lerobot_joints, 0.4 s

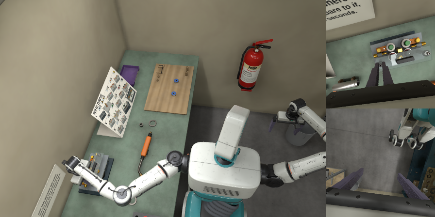R joints -16 127 24 112 -55 81 -148, 381 -337 218, 0 0 -100, 0 100 0, 128. L joints 85 139 -79 73 91 -99 -161, -68 736 139, 0 0 -100, 100 -9 0, 12. Torso joints 306. Base. Camera -490 108 1600, 55 16 -82, 18 -98 -7
{"right_j1.pos": -15.8, "right_j2.pos": 127.4, "right_j3.pos": 24.2, "right_j4.pos": 111.9, "right_j5.pos": -55.0, "right_j6.pos": 81.0, "right_j7.pos": -147.7, "right_grip.pos": 100, "left_j1.pos": 85.0, "left_j2.pos": 139.3, "left_j3.pos": -79.1, "left_j4.pos": 73.1, "left_j5.pos": 91.4, "left_j6.pos": -98.6, "left_j7.pos": -161.1, "left_grip.pos": 10, "t1.pos": 305.5, "forward.pos": 0.0, "left.pos": 0.0, "turn_left.pos": 0.0}

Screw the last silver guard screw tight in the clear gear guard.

{"right_j1.pos": -15.8, "right_j2.pos": 127.4, "right_j3.pos": 24.2, "right_j4.pos": 111.9, "right_j5.pos": -55.0, "right_j6.pos": 80.9, "right_j7.pos": -147.7, "right_grip.pos": 100, "left_j1.pos": 84.7, "left_j2.pos": 139.4, "left_j3.pos": -78.6, "left_j4.pos": 73.2, "left_j5.pos": 91.6, "left_j6.pos": -98.8, "left_j7.pos": -154.5, "left_grip.pos": 18, "t1.pos": 305.6, "forward.pos": 0.1, "left.pos": 0.0, "turn_left.pos": 0.0}
